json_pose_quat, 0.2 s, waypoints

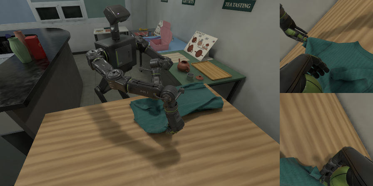R 674 -204 921, -34 2 -94, 94 -5 -34, 0, tips 15 38 125, 21 51 125, 5 50 126, -12 47 122, -28 49 110. L 445 -52 919, 1 0 -100, -70 72 -1, 50, tips 15 -15 124, 21 -79 125, 4 -80 125, -13 -80 122, -28 -82 109. Base. Camera 841 -605 1488, -54 56 -63, 73 68 -3
{"right": {"position": [0.674, -0.204, 0.921], "rotation": [0.126, -0.714, -0.678, 0.120], "gripper": 0.000, "thumb": [0.015, 0.038, 0.125], "index": [0.021, 0.051, 0.125], "middle": [0.005, 0.050, 0.126], "ring": [-0.012, 0.047, 0.122], "little": [-0.028, 0.049, 0.110]}, "left": {"position": [0.445, -0.052, 0.919], "rotation": [0.004, -0.376, 0.927, -0.002], "gripper": 0.050, "thumb": [0.015, -0.015, 0.124], "index": [0.021, -0.079, 0.125], "middle": [0.004, -0.080, 0.125], "ring": [-0.013, -0.080, 0.122], "little": [-0.028, -0.082, 0.109]}, "base": [0.000, 0.000, 0.000]}

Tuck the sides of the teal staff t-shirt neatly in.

{"right": {"gripper": 0.001, "thumb": [0.019, 0.073, 0.106], "index": [0.019, 0.033, 0.116], "middle": [0.005, 0.037, 0.119], "ring": [-0.012, 0.048, 0.122]}, "left": {"position": [0.438, -0.046, 0.910], "rotation": [0.004, -0.443, 0.896, -0.001], "thumb": [0.015, -0.014, 0.125], "index": [0.021, -0.079, 0.126], "middle": [0.003, -0.080, 0.125], "ring": [-0.013, -0.079, 0.122]}}
